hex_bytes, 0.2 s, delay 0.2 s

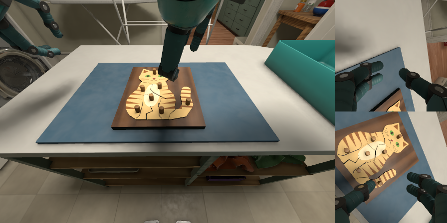R 25 89 201, 1 86 51, 43 -46 78, 53, tips 0 -36 146, 12 34 147, -12 34 147. L -286 99 314, -1 80 60, 30 -57 76, 26, tips 0 22 146, 12 -21 147, -12 -21 147. Base. Head 0 50. Camera 239, 0 77 64, 100 0 0

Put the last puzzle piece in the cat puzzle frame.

done
